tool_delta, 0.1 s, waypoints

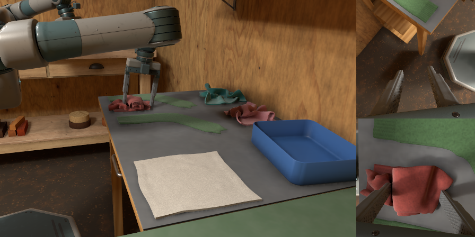R -150 376 1180, -15 99 -5, 94 16 30, 100. L -449 233 1442, 31 94 -15, -42 0 -91, 48. Base. Camera 1203, 1 35 94, 100 -3 0

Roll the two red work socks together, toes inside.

R499506501504500500486 L500500501 B500500500
